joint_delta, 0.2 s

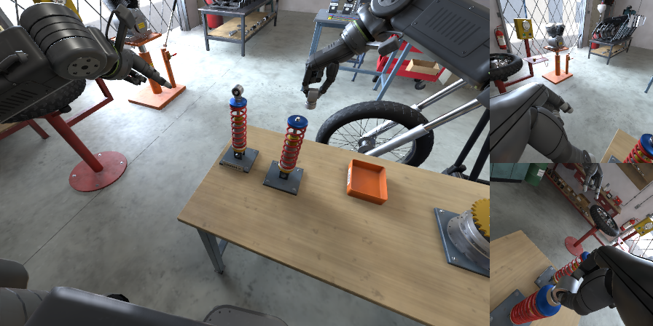R joints 105 23 -91 57 129 -78 -52, 597 -60 368, -1 0 -100, 5 100 0, 2, tips 13 30 104, 13 51 105, 5 38 52, -9 35 47, -18 35 43. L joints 95 76 -73 122 59 -75 111, 538 303 401, 52 -45 -73, -66 -75 0, 43, tips 13 0 104, 13 -75 107, 5 -36 62, -8 -34 55, -18 -33 50. Torso joints 747. Base. Camera 131 17 614, 65 13 -75, 20 -98 0

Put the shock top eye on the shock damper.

R468451500434493507457498t501514495i502486495m500500500r500499501l501500501 L500500500502500500501501t500500500i500496498m500500500r500500500l500500500 B500500500
